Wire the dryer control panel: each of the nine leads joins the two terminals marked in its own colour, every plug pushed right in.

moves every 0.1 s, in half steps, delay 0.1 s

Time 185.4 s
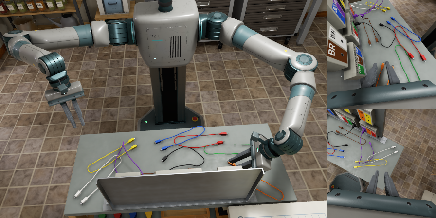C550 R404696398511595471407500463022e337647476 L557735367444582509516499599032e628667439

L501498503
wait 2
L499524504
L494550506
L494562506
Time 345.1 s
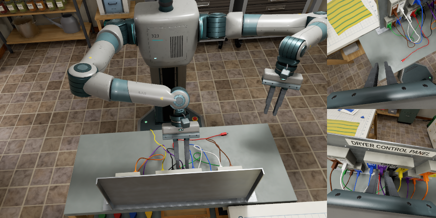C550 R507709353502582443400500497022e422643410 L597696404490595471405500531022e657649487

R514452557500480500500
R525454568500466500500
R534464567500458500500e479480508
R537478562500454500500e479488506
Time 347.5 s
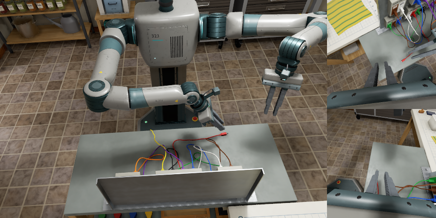C550 R556729413557582503505500400022e434665406 L597696404490595471405500531022e657649486

R510532516501480498500
R502514507
hold
hold
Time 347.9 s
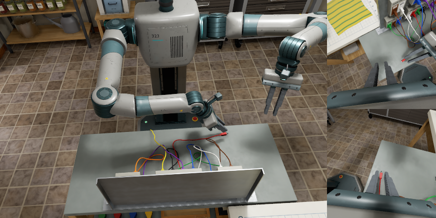C550 R559735416557582510517501401022e436670407 L597696404490595471405500531022e657649486

hold
R499524502498498499500
R502548501e514528502
R501562503
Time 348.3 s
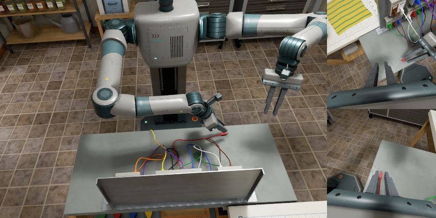C550 R559739416557582510518500402022e436672407 L597696404490595471405500531022e657649486

R501554503
R499538502
R499522502
R497510501
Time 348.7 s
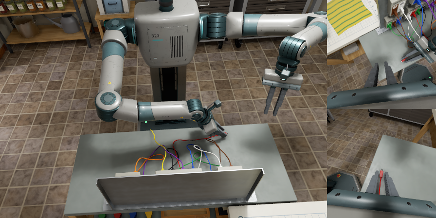C550 R559747416557582510518500402022e437677407 L597696404490595471405500531022e657649487

hold
hold
R497498501500498500478
hold
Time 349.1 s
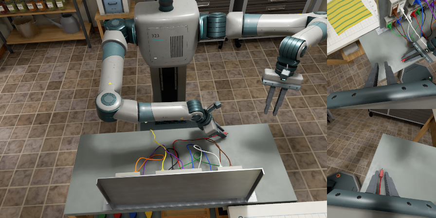C550 R559747416557582510518500402011e437677407 L597696404490595471405500531022e657649487

hold
R499498504
hold
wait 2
R491470501500502500500
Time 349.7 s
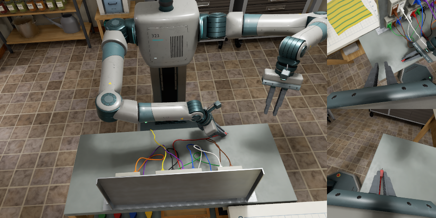C550 R559747416557582511519500402011e437677407 L597696404490595471405500531022e657649487

R482442499500504500500
R463412493500510500500
R441404488500518500500e440432498
R415412482500528500500e416432501
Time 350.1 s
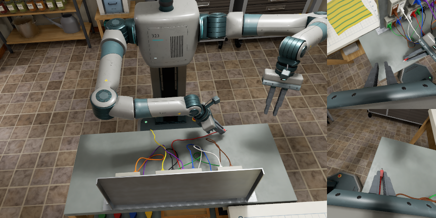C550 R554735415557582507513500401011e431669407 L597696404490595471405500531022e657649487

R394428478500536500500e396442510
R380446476500542500500e388456518
R375454472500544500500e384462525
R371460471500546500500 Le499500497
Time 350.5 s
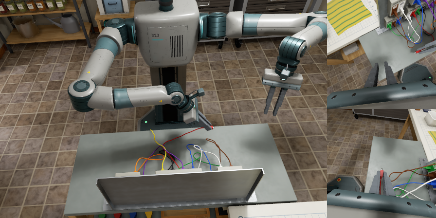C550 R534724410557582493489499401011e411660409 L597696404490595471405500531022e657649487

R371462471500546500500
R368462472500546500500
R367468471500546500500
R365472469500546500500
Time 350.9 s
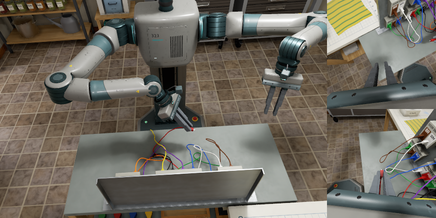C550 R512718404554581477462500408011e391656417 L597696404490595471405500531022e657649487

R366476467502546501500
R364482464502546501500e401490562
R364488464500544500500e404492567
R362496466499544502500
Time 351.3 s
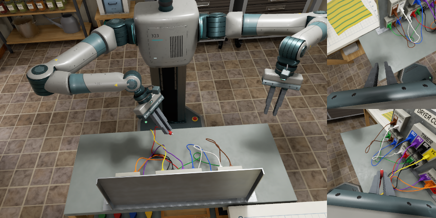C550 R488715398546581464438500422011e373654428 L597696404490595471405500531022e657649487

R363500464499544502500
R363504464499546502500
R366506459500546500500
R385508446500546500500e454510547
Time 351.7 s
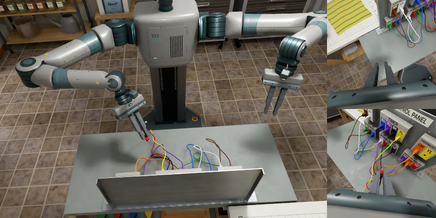C550 R464715391534581453419500442011e358656440 L597696404490595471405500531022e657649487

R410512431500546500500e484504518
R439520420499546502500
R460530419499546502500
R474538423499546502500
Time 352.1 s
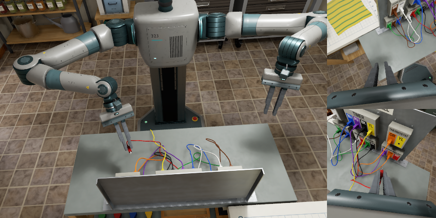C550 R451719378520582446406500466011e357658441 L597696404490595471405500531022e657649487

R479546426499546502500
R482556421498542499500
R487564414498534499500
R491562420498522499500e545534462
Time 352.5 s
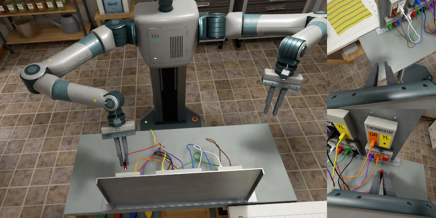C550 R448728364505582443400500491011e366664433 L597696404490595471405500531022e657649487

R498550432498512499500e539522468
R498530458e524514482 Le499494497
hold
R499500497500500500500
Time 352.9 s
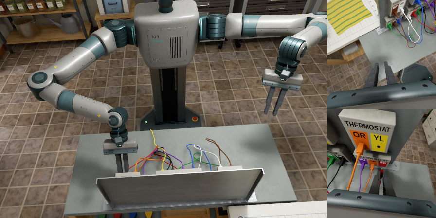C550 R448735354502582442400500497011e370667429 L597695404490595471405500531022e657649487

hold
hold
hold
hold
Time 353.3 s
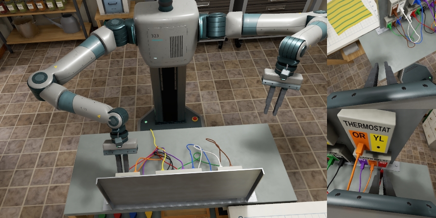C550 R448735354502582443400500497011e370667429 L597696404490595471405500531022e657649487

hold
R499498496
R499498489498500499500
R501498484
R501498484
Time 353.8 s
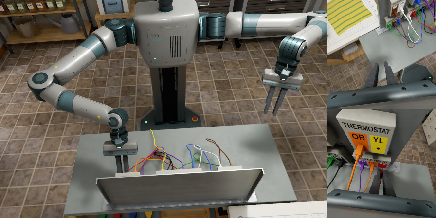C550 R448735353502582442400500497011e371667428 L597696404490595471405500531022e657649487

R500498479
R499498477
R501498471
R500498465
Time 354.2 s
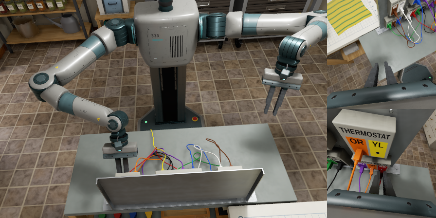C550 R448735350502582443400500497011e372667427 L597695404490595471405500531022e657649487

R500498466496500501500
R499498477
R497496491
R496496505
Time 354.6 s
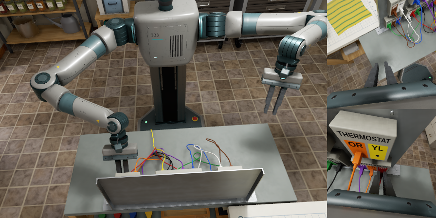C550 R448735349502583444400500497011e373667427 L596695404490595471405500531022e657649487

R497496510
hold
hold
hold
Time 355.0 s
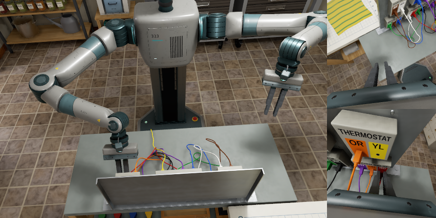C550 R448736349502582442400500497011e372668427 L597696404490595471405500531022e657649487

hold
R498496506500500500511
hold
hold
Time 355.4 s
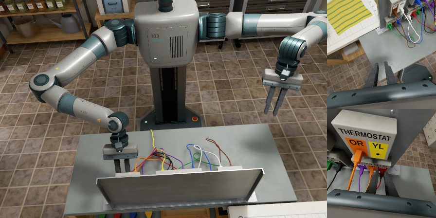C550 R448735350501581442400500497022e372667428 L597696404490595471405500531022e657649487

hold
R499498504 L496500501500502500504
R498482514 L481502507501512498500
R493462529500498500500e487474509 L462504514501524498500
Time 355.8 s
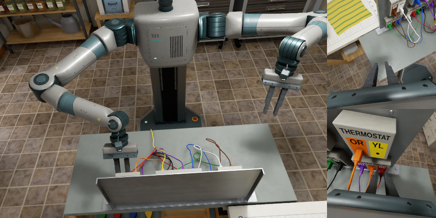C550 R448735350501582442400500497022e372667428 L596696404490595471405500533026e657649487

R483440549503496499500 L444506520503534499500
R470428564504494499500 L432508523504542499500
R452426573508490500500 L425510525505546497500
R438430577512486502500 L424512523503548497500
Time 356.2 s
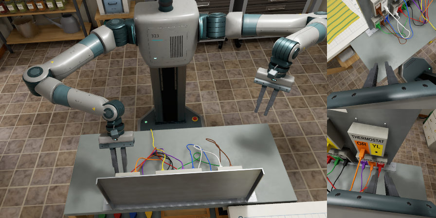C550 R444724360504583444400500493022e364660434 L585698407485596476416500554026e656648482

R425436580516484503500 L424512523503546497500
R419440580518482501500 L424512523503546499500
R416442581518482501500 L424512523503546499500
R415442580518480503500e437474589 L426514521503548497500e473486446
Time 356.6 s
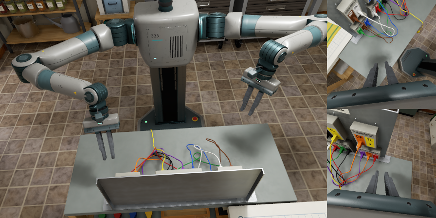C550 R430713374508588452401500483022e351655448 L572700411481597483434500575026e652646474

R415442580518480503500e443476589 L425514521503548497500e468482442
R413444580518480503500 L426514521503548497500
R415446578518482503500 L426514521503546497500
R418446575517482505500 L426516521501546496500
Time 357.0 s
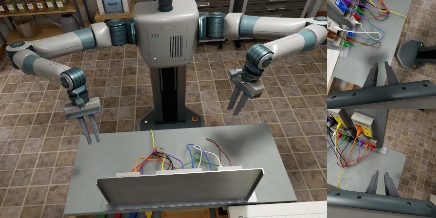C550 R415703387511592462404500471022e341652465 L559703414479597491459500591026e646644464

R427450567515484505500 L427516519501548496500
R441460557513486506500 L428518517501548496500
R464474537 L428516517501548496500
R484488518 L428518517501546496500e445496433
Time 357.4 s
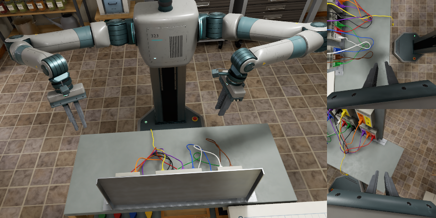C550 R405696397512595470407500463022e337652474 L546706417480598497487500599026e638643452

R496496505502498501500 L430518518501546498500e438496435
L430518518499546497500e438498437
R501498503 L430520518499548497500e433500438
L430520518499548496500
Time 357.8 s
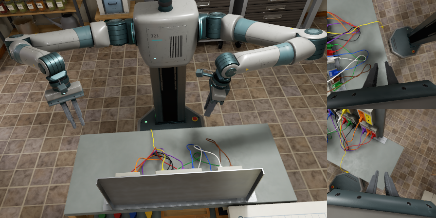C550 R404696398512595471407500462022e337652475 L533710420483598503516500599026e627642441

L430520516499546496500
L430520516499546497500
L430522516497546497500
L432524517497548497500
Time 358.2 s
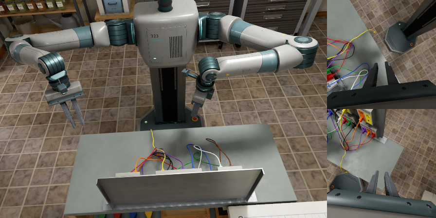C550 R404696398512595471407500462022e337652475 L520714423487599507543500590026e614643430

L433524515497548497500
L433524515499546497500e418510454
L433526515497546497500
L433526515496546499500
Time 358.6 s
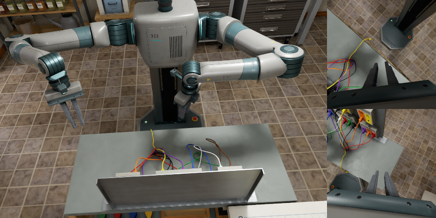C550 R404696398512595471407500463022e337651475 L508718425492599509567499574026e599644421

L435528515496548499500
L435530515496548499500
L437530514496546499500
L438532512496546499500
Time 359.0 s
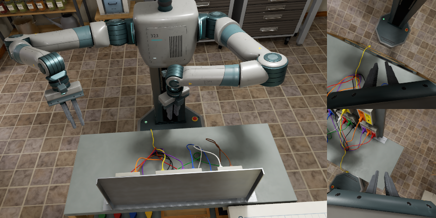C550 R404696398512595471407500463022e337651475 L496724427495600509586500552026e584648415

L440532513496546499500
L440534513494548500500e419516483
L441536513494548500500e427520486
L444538512494546500500e428524488
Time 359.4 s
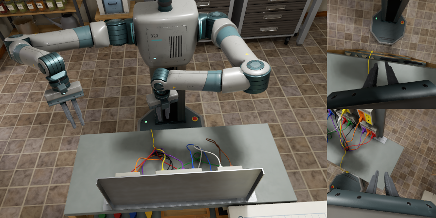C550 R404696398512595471407500462022e337651475 L487729429498600507596500529026e573651413

L449540509496546501500e436530491
L453540509496544501500
L464538508496538501500
L473532506496532501500
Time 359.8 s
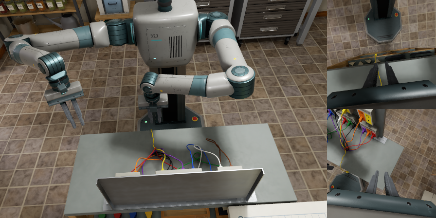C550 R404696398512595471407500462022e337651475 L477737430500600505600500498026e559656411

L486520504497520501500
hold
hold
hold
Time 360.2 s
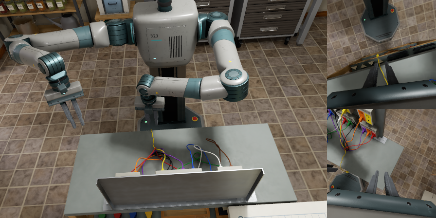C550 R404696398512595471407500462022e337651475 L475740431500600504599500489026e556658411

hold
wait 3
R506498502 L506500502
hold
hold
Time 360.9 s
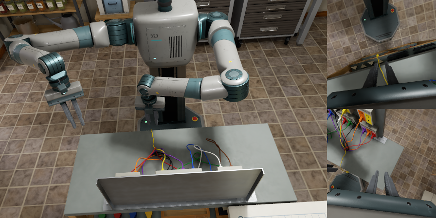C550 R404696398512595471407500462022e337651474 L475740431500600504599500490026e557658411

R503496503
hold
hold
L495502503498492499500
L491510503498484499500
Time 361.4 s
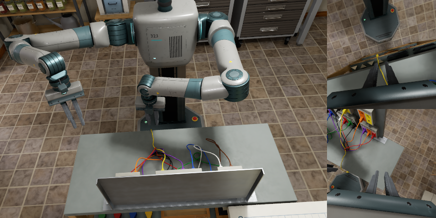C550 R404696398512595471407500462022e337651474 L475740431500600503600500491026e556658411

L486520504496478501500
L484528504496478501500
L484542504496480501500
L489554503496484501500
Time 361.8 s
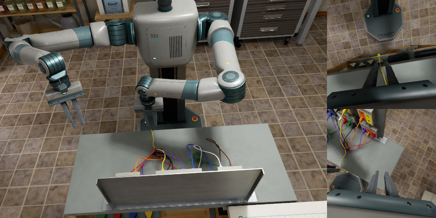C550 R404696398512595471407500462022e337651474 L472745431500600501600500504026e553661411

L495560503498490499500
L499556502498494499500
L499536502
hold
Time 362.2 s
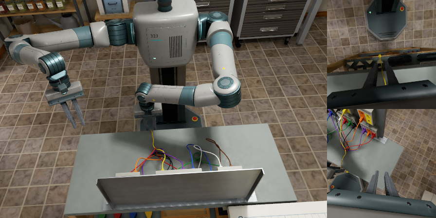C550 R404696398512595471407500462022e337651474 L471755431501600500600499509026e551668411

L501502503
hold
L504500501499500502474
L502498501
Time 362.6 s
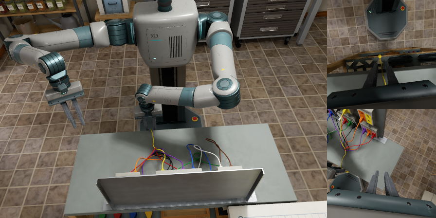C550 R404696398512595471407500462022e337651474 L471756431500600500600500509011e551668411

hold
hold
hold
hold
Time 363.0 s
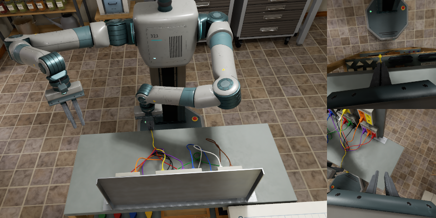C550 R404696398512595471407500462022e337651474 L471756431500600500600500509002e551668411

hold
L501478503508496500500
L501458503516492501500
L498442499522486503500
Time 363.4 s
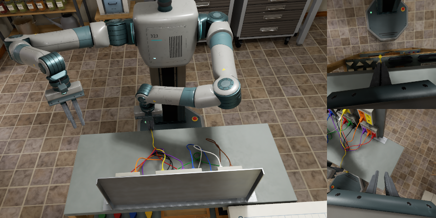C550 R404696398512595471407500462022e337651474 L471753431500600504599500511002e552667411

L497440501524482503500
L496444499524480505500e525488499
L496448499524478505500
L495454496524478505500
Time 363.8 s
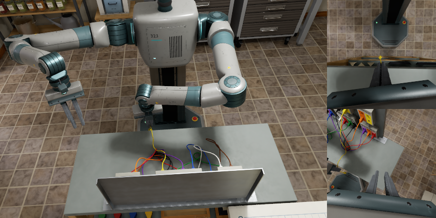C550 R404696398512595471407500462022e337651474 L470743430496598518598500522002e557665410

L492456498523476507500
L491462495521476506500
L489464495520476508500
L488468492519476508500
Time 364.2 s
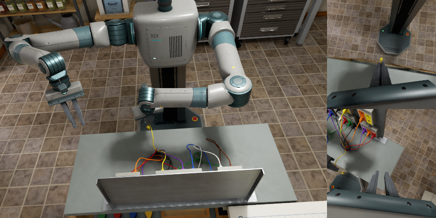C550 R404696398512595471407500462022e337651474 L468736429489595530593500536002e561666411

L488470492519474508500
L486472491518474510500
L486474490516472509500
L485476489515472511500
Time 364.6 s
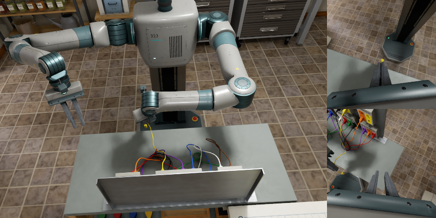C550 R404696398512595471407500462022e337651474 L466731427478590538586500551002e565669411

L483478488514472510500
L481482488514472510500e522510503
L479482485512472510500e516512503
L480482483512472510500e516512503
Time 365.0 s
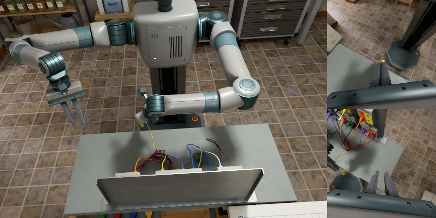C550 R404696398512595471407500462022e337652474 L462728425466585540576500565002e569671411

L478482483509470511500
L479486481509470511500
L477488480509470511500
L475490480509470511500
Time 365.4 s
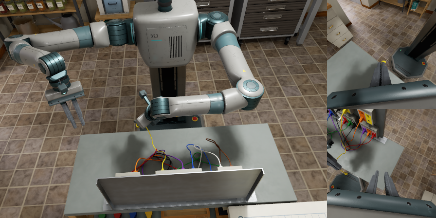C550 R404696398512595471407500462022e337651474 L458726421454580538564500577002e572673412

L474492477507470511500
L474492477505470512500
L474494475505470512500
L472496475505470512500e510510503
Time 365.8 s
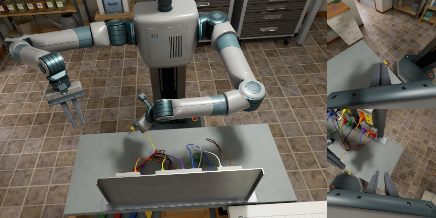C550 R404696398512595471407500462022e337651475 L453725417443575532548500588002e575676413

L470496474505468510500
L470498474503468509500
L471500472503468509500
L471502470503470511500
